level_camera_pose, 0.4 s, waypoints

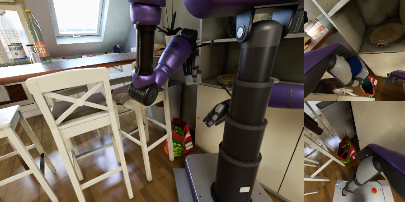R 379 590 916, -69 71 -14, 22 39 89, 168, tips 26 -19 216, 37 182 218, 7 183 219, -22 184 213, -49 181 180. L 316 266 1081, 7 100 4, -28 6 -96, 93, tips 26 -18 218, 37 -137 219, 7 -137 219, -22 -136 213, -50 -136 191. Camera 1105, -3 38 92, 100 8 0
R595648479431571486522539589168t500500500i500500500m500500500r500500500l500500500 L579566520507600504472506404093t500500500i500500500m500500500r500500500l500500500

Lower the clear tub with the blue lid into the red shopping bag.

R595671479431571486522539589168 L579590520507600504471505404078t499487499i500506499m500503500r500501500l500501500
